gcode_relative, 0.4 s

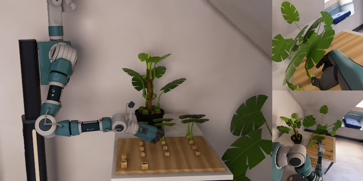R 459 -359 77, 71 52 -47, 57 -82 -4, 16, tips 15 26 124, 15 69 125, 7 44 74, -10 40 66, -22 39 60. Base. Camera -196 -1810 594, 35 92 -19, 93 -36 -2

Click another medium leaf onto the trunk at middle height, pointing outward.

G91 G1 X5.2 Y3.2 Z-4.0 A0.0 B0.0 C0.0 S15.4
